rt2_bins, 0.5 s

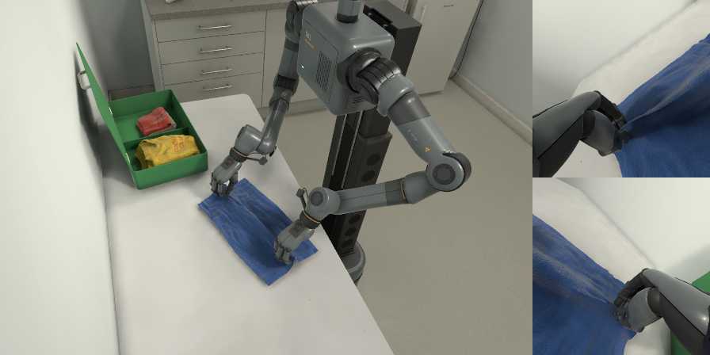R 435 23 44, 3 2 -100, 96 28 3, 2, tips 18 41 122, 25 60 124, 6 60 124, -13 55 121. L 339 331 43, 3 1 -100, -96 -28 -3, 3, tips 18 -40 122, 25 -60 124, 6 -59 124, -13 -55 121. Base. Camera 724 977 1106, -30 -65 -70, -93 38 5

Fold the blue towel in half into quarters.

0 142 128 157 129 119 121 255 128 128 128 128 128 128 128 128 128 128 128 128 152 131 156 131 119 120 255 128 128 128 128 128 128 128 128 128 128 128 128 128 128 128
